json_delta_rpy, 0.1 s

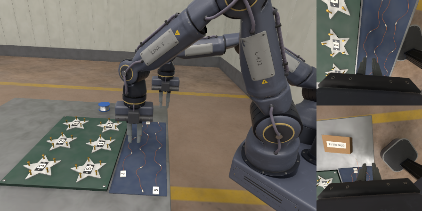R 485 228 920, 0 0 -100, -63 -78 0, 16. L 351 458 909, 1 -1 -100, -57 -82 0, 16. Camera -129 753 1277, 71 -57 -41, -61 -79 5

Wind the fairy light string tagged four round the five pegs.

{"right": {"position": {"x": 2.1, "y": 7.9, "z": -5.1}}, "left": {"position": {"x": -13.1, "y": 18.5, "z": -2.6}, "rotation": {"roll": 0.2, "pitch": 0.3, "yaw": 0.7}}}
